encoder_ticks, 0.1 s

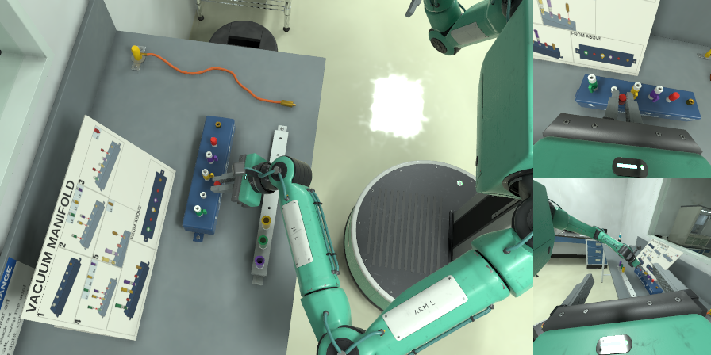R joints 8 24 33 139 -66 88 -45, 370 -245 334, 28 96 -7, 91 -24 33, 110. L joints 66 40 -83 109 18 -72 -102, 684 158 100, 79 1 -61, 1 -100 0, 13. Torso joints 620. Base. Camera 505 548 1217, 6 -36 -93, -99 -16 0
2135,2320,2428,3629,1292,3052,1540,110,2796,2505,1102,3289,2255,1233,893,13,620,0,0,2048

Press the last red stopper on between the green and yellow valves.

2135,2320,2428,3629,1292,3052,1540,110,2802,2509,1106,3238,2270,1282,869,0,620,0,0,2048
